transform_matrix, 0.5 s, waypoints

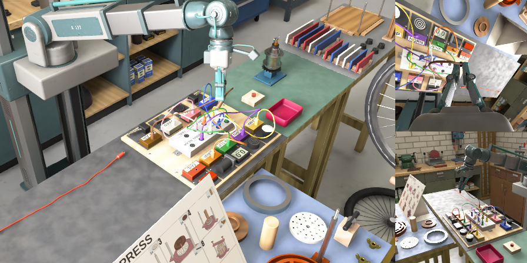R 758 94 253, 25 -22 -94, 42 -85 31, 5. Camera 1369 -743 960, -49 60 -63, 75 66 5
matrix: 0.869 0.425 0.254 0.758 0.479 -0.849 -0.221 0.094 0.122 0.313 -0.942 0.253; gripper: 0.005

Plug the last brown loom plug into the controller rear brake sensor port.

matrix: 0.894 0.064 0.444 0.694 0.083 -0.996 -0.024 0.069 0.441 0.058 -0.896 0.130; gripper: 0.000
